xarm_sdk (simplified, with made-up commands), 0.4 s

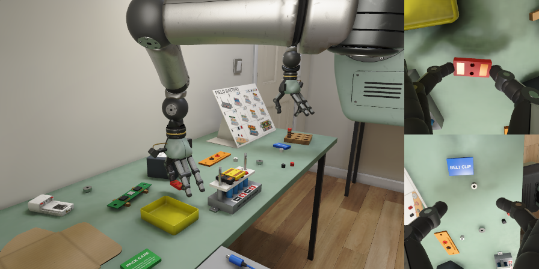R 446 -484 178, 0 -1 -100, -99 17 0, 66, tips 0 -43 141, 23 103 129, 0 41 143, -23 103 129. L 548 142 48, -1 0 -100, 97 -25 -1, 47, tips 0 34 145, 23 -91 139, 0 -31 146, -23 -92 138. Base. Camera -1 737 428, 58 -77 -27, -80 -60 -1
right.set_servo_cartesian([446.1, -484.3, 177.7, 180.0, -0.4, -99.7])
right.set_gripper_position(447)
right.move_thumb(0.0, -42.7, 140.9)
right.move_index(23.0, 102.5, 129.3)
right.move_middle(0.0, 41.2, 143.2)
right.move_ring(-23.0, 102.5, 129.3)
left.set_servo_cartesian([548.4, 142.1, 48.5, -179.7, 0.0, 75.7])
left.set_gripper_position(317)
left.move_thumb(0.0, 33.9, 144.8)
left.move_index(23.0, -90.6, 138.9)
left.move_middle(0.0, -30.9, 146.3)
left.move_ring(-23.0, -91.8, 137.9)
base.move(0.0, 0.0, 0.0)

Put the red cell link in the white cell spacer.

right.set_servo_cartesian([445.9, -484.4, 177.7, 180.0, -0.4, -99.7])
right.move_thumb(0.0, -42.0, 141.2)
right.move_index(23.0, 102.6, 129.5)
right.move_middle(0.0, 41.3, 143.2)
right.move_ring(-23.0, 102.6, 129.5)
left.set_servo_cartesian([545.6, 126.1, 142.3, -179.8, 0.0, 79.0])
left.set_gripper_position(219)
left.move_thumb(0.0, 25.0, 143.0)
left.move_index(23.0, -86.8, 141.0)
left.move_middle(0.0, -18.6, 143.9)
left.move_ring(-23.0, -80.4, 144.2)
base.move(0.0, -0.2, 0.0)
